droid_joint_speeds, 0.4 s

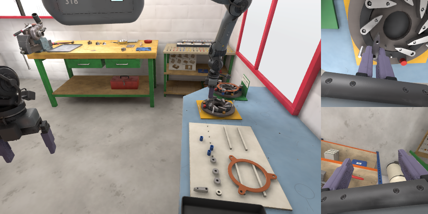R joints 65 56 -95 126 -77 -26 157, 307 -243 259, 0 0 -100, 0 100 0, 94. L joints -8 79 -113 78 30 -1 -29, -123 614 82, 0 0 -100, 83 -55 0, 13. Torso joints 617. Base. Camera 753 -5 613, -82 25 -52, 30 95 -1

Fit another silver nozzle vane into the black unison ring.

[0.00, 0.00, 0.00, 0.00, 0.00, 0.00, 0.00, 0.00, -0.01, -0.03, 0.01, -0.04, 0.00, 0.00, 0.01, 1.00, 0.000, 0.000, 0.000, 0.000]
